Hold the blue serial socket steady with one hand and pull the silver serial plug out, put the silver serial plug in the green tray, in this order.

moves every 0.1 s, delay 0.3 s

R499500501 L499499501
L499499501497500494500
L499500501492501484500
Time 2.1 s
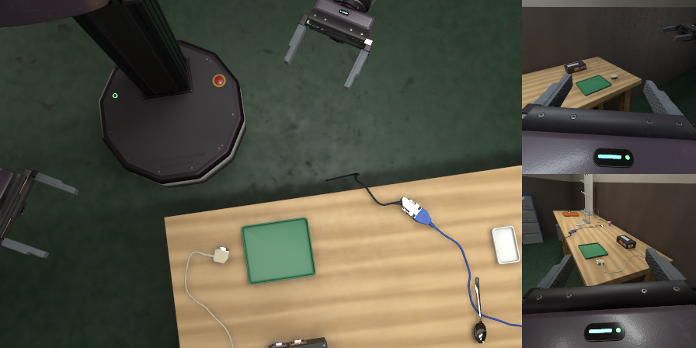C584 R409703251594507466468483407110e301639305 L524702319457507410411512544110e506638401

L499500501487502473500e503498501
L500500501482503462500
L500499500478504456500e503495500
L499499501477504454500e502498500
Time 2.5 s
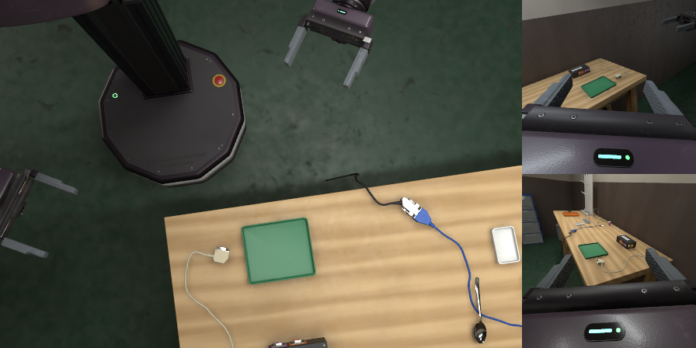C584 R409703252594507466468483407110e301639306 L523702319457507410417536543110e506637401

L499500501477503454500e500500500
L499499501478503454500e499501501
L500499500478504454500e500500500
L499500500478504454500e501500500
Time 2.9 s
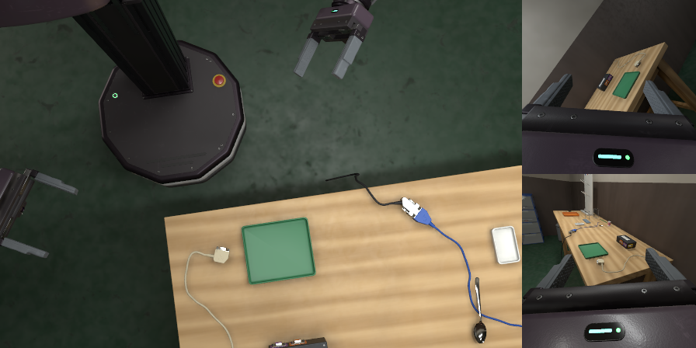C584 R409703252594507466468483407110e301639306 L524702319457506410465591523110e507636401

L499500501477504454500e501498499
L499499501477503454500e501498500
L500499501478503454500e500498501
L500499501478504454500e500499500
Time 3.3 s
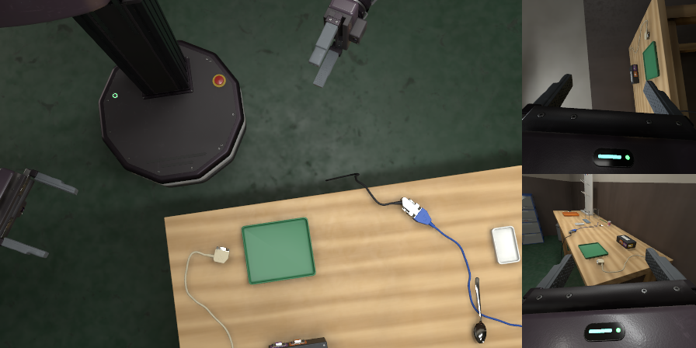C584 R409703252594507466468483407110e301639306 L523702319456506410533594491110e507636401

L499500501478504454500
L499500501477503454500e500498501
L500499501477503454500e499500500
L500499500478503454500e500500501
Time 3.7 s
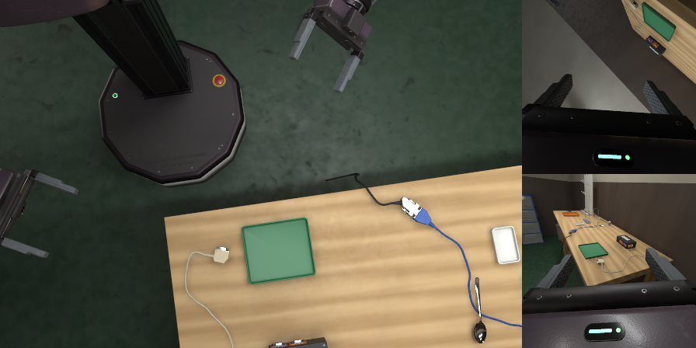C584 R409703252594507466468483407110e301639306 L523702319456507410582543463110e508634402

L499500501479504457500e500498499
L500500501481503461460
L504500496488503468460e499501500
L509500490496502476460e494508499
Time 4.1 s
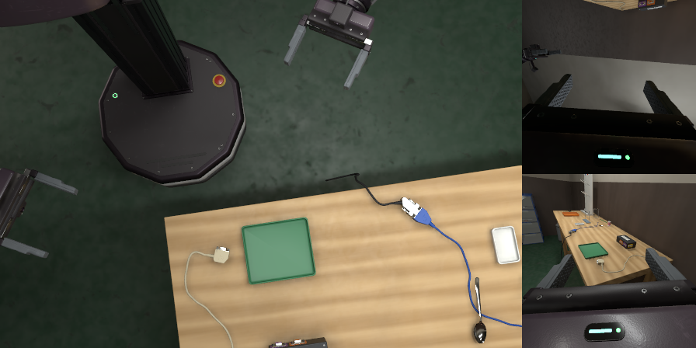C584 R409703252594507466468483407110e301639306 L523702319456507410584469457110e508634402

L518499479500502480460e497513494
L527499469502502481469e508512489
L532499463503503482500e517508485
L534499462504504482500
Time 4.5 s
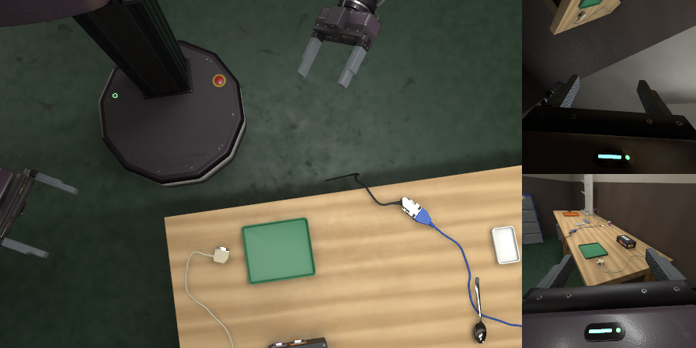C584 R409703252594507466468483407110e301639306 L528702314457515411562434459074e507636401

R500499500 L535499462504504482500
L534499462504504482500
L533498463505504482500
R499499502500500500460 L534498463506505482500
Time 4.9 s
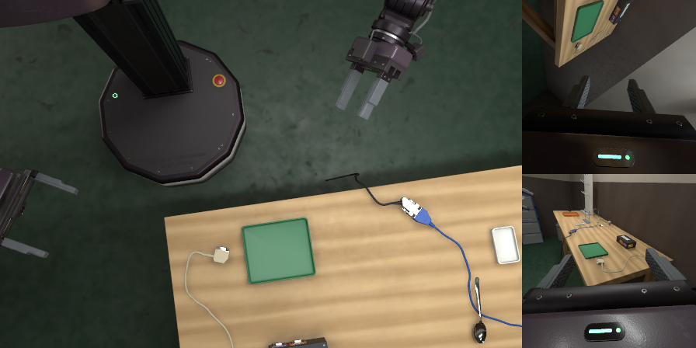C584 R409703251594507466468483407110e301639305 L543702297458531415540422452058e517638393

R501499502500500500460 L534499463507506482500
R505499501499500501460 L533499463507506483500
R513496501498499503500 L532499465508506484500
R520494501498499505500 L530499467509507484500
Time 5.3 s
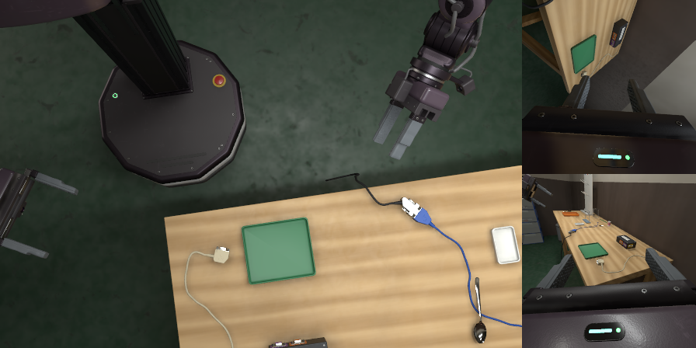C584 R409703252594507466468483407110e301639306 L558702280462549422513419443058e531634380

R523494501497500505460 L526499473508507486500
R523494501497500505471 L520498481507505488500
R522494502498499505500 L515499485507505490500
R519494502498499505500 L511499488506505491500
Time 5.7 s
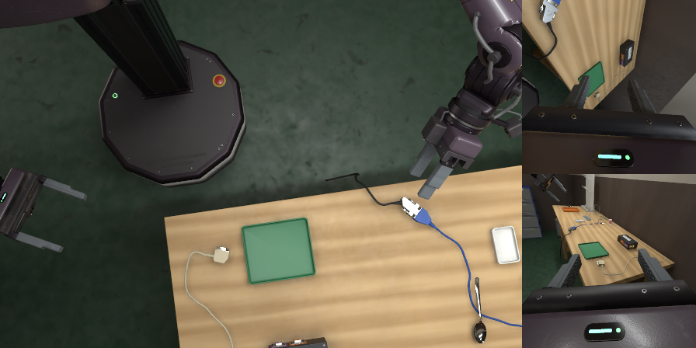C584 R418701251593512466469477408073e302640303 L572702265467566433489426433058e544624362

R516496502498499504500 L511497492505503492500
R514496501498500503500 L509499496505502494500
R513496502499500503500 L508499496505503494500
R514495502499499504500 L507499494505503494500
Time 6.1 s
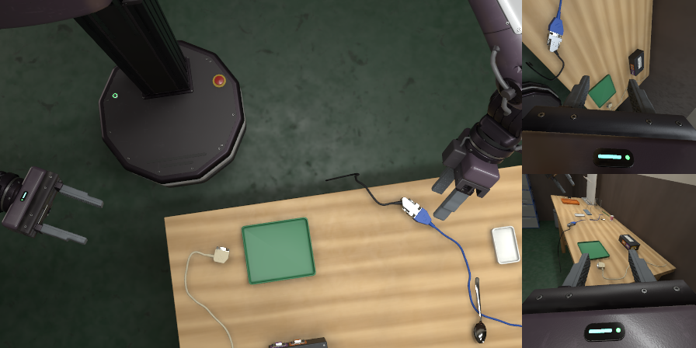C584 R427699252593517467472472408058e305643301 L578702259473576441475435428058e548616351

R517495501498499504500 L506500493507504494500
R521495500497500505500 L507500493508505493500
R524494501497500506500 L507498491509506491500
R528492501497499507500 L507499493511507490500
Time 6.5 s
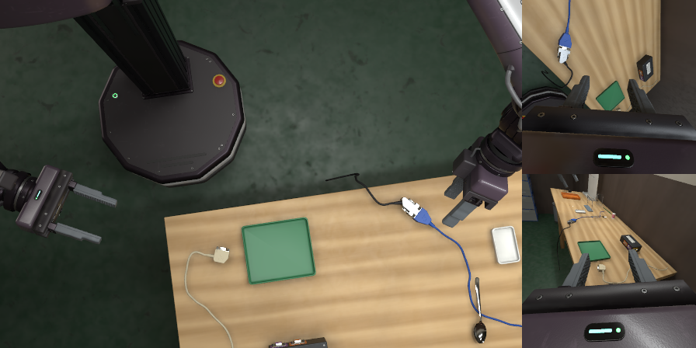C584 R434697252592522467475469409058e308645298 L583703257477583449466444424058e548619343

R531491501497499507500 L507499495513508490500
R534491501496499507500 L505499498514508490500
R534492502496499508500 L503498501515507490500
R530492502497499508500 L501499504515507490500
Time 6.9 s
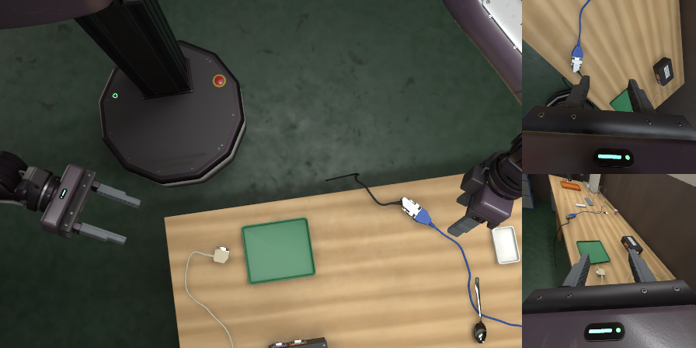C584 R447694252590529466479462410058e315649293 L587703253485593466451463421058e546621328

R525492502498499506500 L500499504515507490500
R518494501498500504500 L499499505513505492500
R510496501498500503500 L498498504510503495500
R504498502 L498498503506502497500
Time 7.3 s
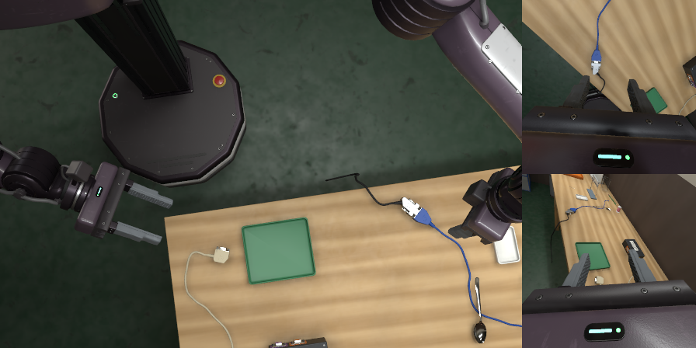C584 R461691252586537466485456412058e325654287 L588703254496599489439489422058e542619315

hold
hold
R499499501
hold
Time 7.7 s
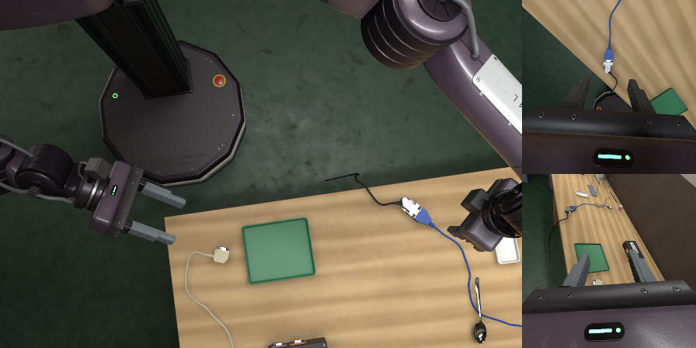C584 R464690252585539466486454412058e328655285 L589703254501600499436500423058e540618308

L497499502
R498499501
hold
hold
hold
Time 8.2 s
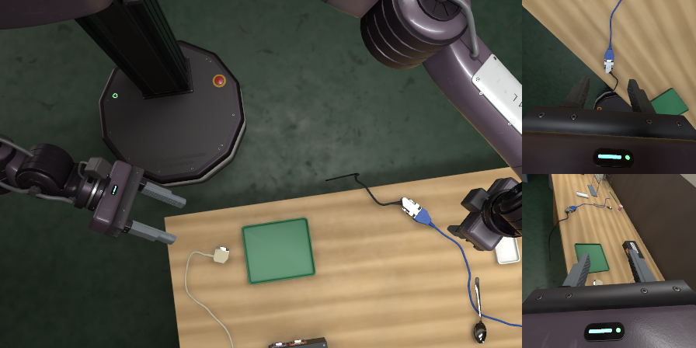C584 R464690252585539466486454412058e328655285 L589703254501600499436500423058e540618309

R498501501 L498501502
R498505501e501505497 L498505502e497506495
R499512501e502512497 L497511502e498513497
R499518501e502518498 L497517502e498519496
R499523501e502521499 L497522502e496521494
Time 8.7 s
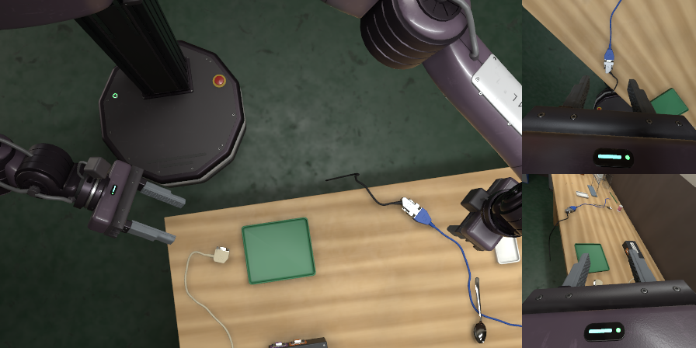C584 R464691252585539466486454412058e328656285 L589704254501600499436500423058e539619308

R499524501e502522500 L497523502e496522494
R499521501e502521500 L498520502e497521495
R499519501e502520499 L498518502e498520496
R499519501e502520499 L497518502e498520496
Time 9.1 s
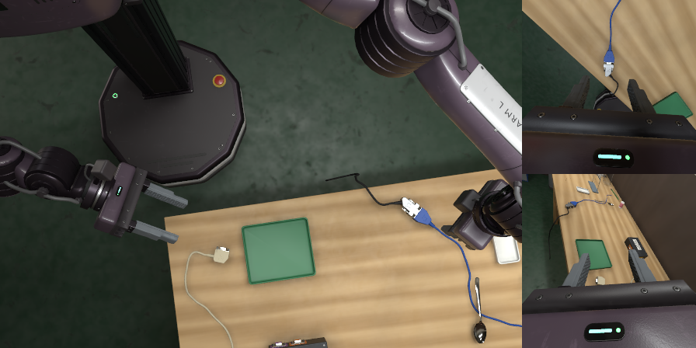C584 R464700252585539466486454412058e328664285 L589713254501600499436500423058e539628308

R499519501e502520499 L497518502e497520495
R499518501e501520499 L498518503e498519496
R499519501e501520499 L498518502e498519496
R498519501e501520499 L498518502e498520496
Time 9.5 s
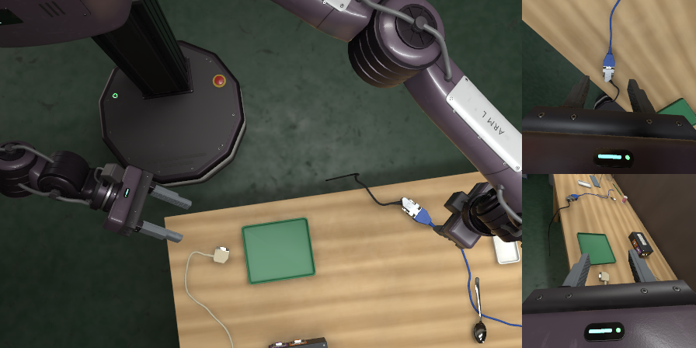C584 R464709252585539466486454412058e328673285 L589722254501600499436500423058e539637307

R498520501e501520499 L497519502e497521496
R499519501e502520499 L497518502e498520496
R499518501e502520498 L497517502e498519496
R499519501e501520498 L498518502e498520496
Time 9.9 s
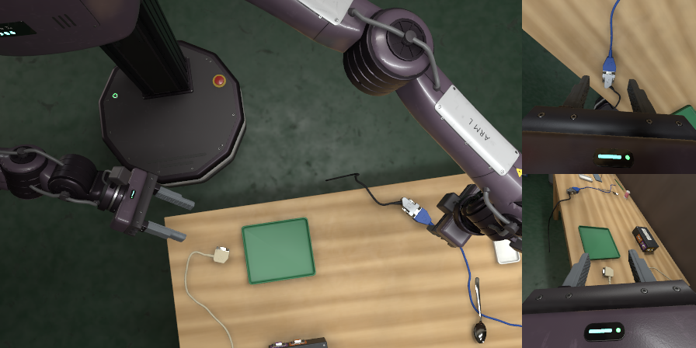C584 R464718252585539466486454412058e328682285 L589731254501600499436500423058e539646307

R499519501e501521499 L498518502e498521497
R499515501e501520498 L497514502e500520499
R499509501e501515498 L497508502e500514499
hold
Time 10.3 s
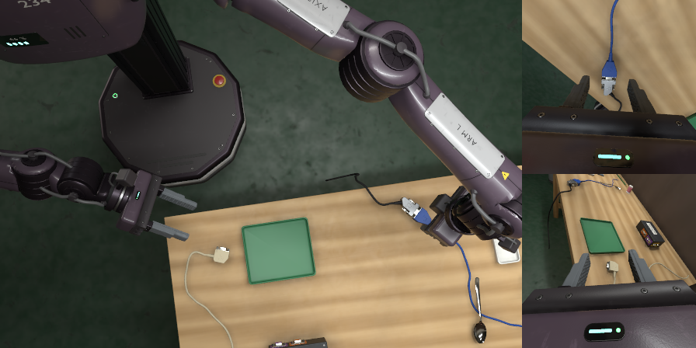C584 R464727252585539466486454412058e328691285 L589740254501600499436500423058e539654307

hold
hold
hold
L498500502
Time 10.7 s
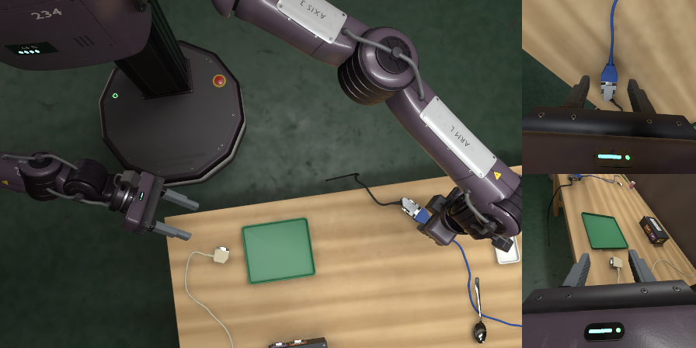C584 R464730252585539466486454412058e328694285 L589743254501600499436500423058e540658308

L498501502
L497508503
L496516503
L495522504500499499500
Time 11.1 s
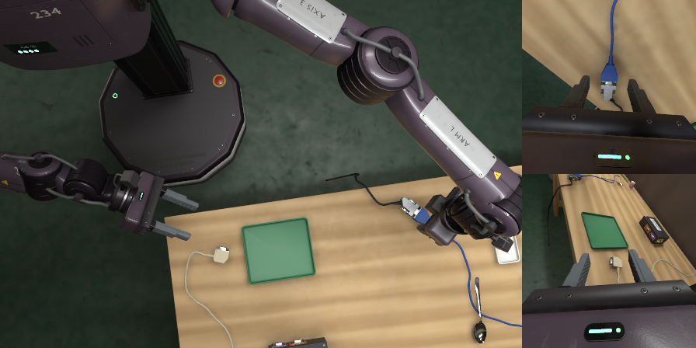C584 R464730252585539466486454412058e328694285 L589743255501600499436500423058e540658308

L496523504500499499460
L496518503500500500460
L496511502500500500460
L497504502
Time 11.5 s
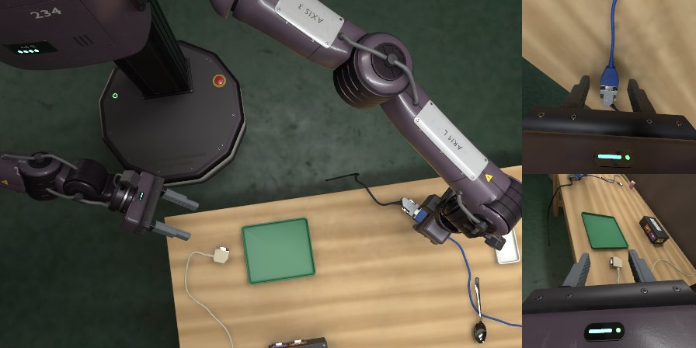C584 R464730252585539466486454412058e328694285 L588751255502600499436500423058e538662307

L497500503500500500460
L498499503500500500466
hold
hold
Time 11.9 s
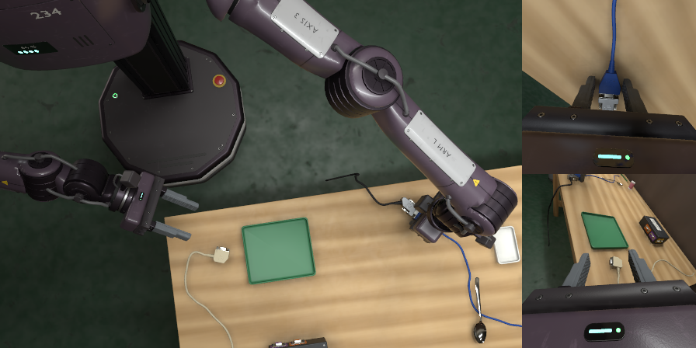C584 R464730252585539466486454412058e328694285 L588756255501600499436500423031e535663304

hold
R505499501499500501500 L495488502498497501500
R512499501499500503500 L491477501496495502500
R519498502498499504500e521499484 L483474500493493504500
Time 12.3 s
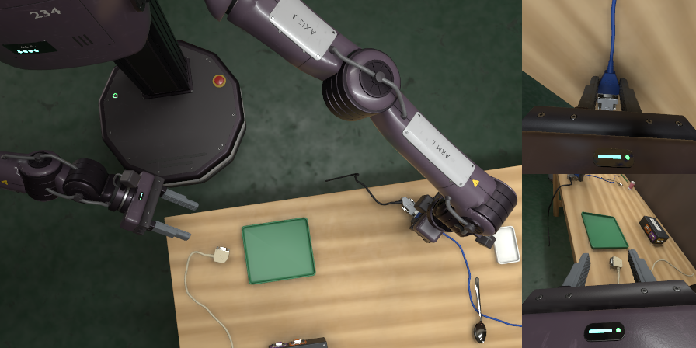C584 R464730252585539466486454412058e328694285 L588756255501600499436500423030e535663303

R521499502498499505500e525493476 L472475497491490506500
R523499500497500506500e529490473 L463481495490488507500
R525499500497499506500e533487472 L456489494490488508500
R526499500497499506500e536484472 L452494493489487508500
